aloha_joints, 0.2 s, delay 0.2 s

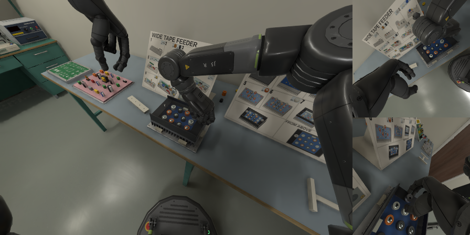R joints 122 4 -115 82 -59 109 5, 448 -60 94, 0 0 -100, -44 -90 0, 31, tips 14 24 125, 24 70 126, 6 70 125, -10 40 66, -22 39 59. L joints 132 42 -86 91 109 -105 26, 441 201 301, -36 23 -91, -82 40 42, 23, tips 15 -28 124, 23 -66 125, 7 -66 126, -10 -41 66, -21 -40 59. Torso joints 194. Base. Head 4 42. Camera 149 8 452, 63 5 -77, 7 -100 -1
[2.307, 0.728, -1.505, 1.597, 1.907, -1.832, 0.460, 0.24, 0.015, -0.028, 0.124, 0.023, -0.066, 0.125, 0.007, -0.066, 0.126, -0.010, -0.041, 0.066, -0.021, -0.040, 0.059, 2.133, 0.067, -2.000, 1.434, -1.030, 1.909, 0.086, 0.32, 0.014, 0.024, 0.125, 0.024, 0.070, 0.126, 0.006, 0.070, 0.125, -0.010, 0.040, 0.066, -0.022, 0.039, 0.059, 0.194, 0.000, 0.000, 0.000, 0.071, 0.732]

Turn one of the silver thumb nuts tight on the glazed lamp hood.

[2.304, 0.727, -1.507, 1.597, 1.905, -1.829, 0.460, 0.24, 0.015, -0.028, 0.124, 0.023, -0.066, 0.125, 0.007, -0.065, 0.125, -0.010, -0.041, 0.066, -0.021, -0.040, 0.059, 2.221, 0.150, -1.976, 1.820, -1.447, 1.739, -0.503, 0.32, 0.015, 0.024, 0.125, 0.024, 0.069, 0.126, 0.006, 0.070, 0.125, -0.010, 0.040, 0.066, -0.021, 0.039, 0.059, 0.195, 0.000, 0.000, 0.000, 0.072, 0.731]
